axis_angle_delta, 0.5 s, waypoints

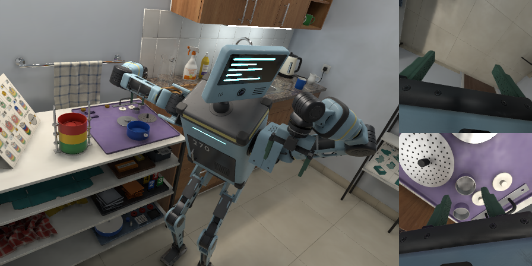R -153 -697 84, 0 0 -100, 68 -73 0, 58. L 305 342 425, 0 0 -100, 0 100 0, 110. Base. Camera 1134 427 921, -78 -38 -50, -53 82 20

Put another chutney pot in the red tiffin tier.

right position: 0.1 0.0 -5.8; rotation: -0.64 0.36 -0.68 0.1
left position: 0.0 0.0 0.0
base: 0.0 0.0 0.0
